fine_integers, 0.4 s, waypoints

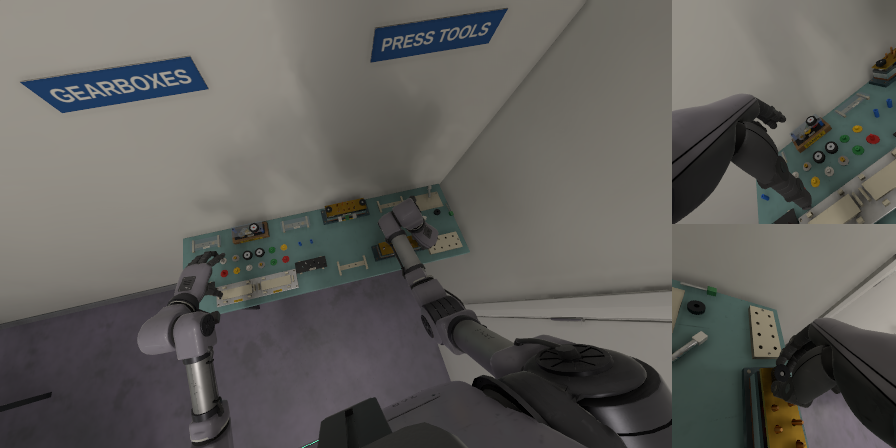R 352 -417 82, 0 1 -100, -66 -75 -1, 20, tips 14 29 124, 22 65 125, 5 64 124, -12 43 55, -28 40 51. L 435 276 231, 21 -9 -97, -94 24 -23, 96, tips 15 12 123, 26 -105 124, 5 -106 125, -16 -106 122, -40 -102 103. Base. Camera 212 -19 933, 34 -12 -93, -35 -94 0
35238,-41720,8227,-29294,11075,-9,2037,1392,2894,12378,2204,6472,12520,500,6389,12393,-1177,4275,5544,-2770,3997,5102,43539,27628,23137,-18447,23828,-3040,9600,1502,1199,12308,2592,-10543,12444,500,-10619,12530,-1612,-10636,12167,-3972,-10202,10318,0,0,0

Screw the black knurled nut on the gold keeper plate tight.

35311,-41810,8282,-29743,9927,55,2251,1391,2781,12379,2204,6569,12517,500,6450,12318,-1164,4260,5561,-2730,3929,5160,43567,27592,23123,-18450,23839,-3043,9600,1500,1194,12310,2592,-10540,12445,500,-10616,12531,-1612,-10635,12167,-3972,-10201,10319,-2,5,1
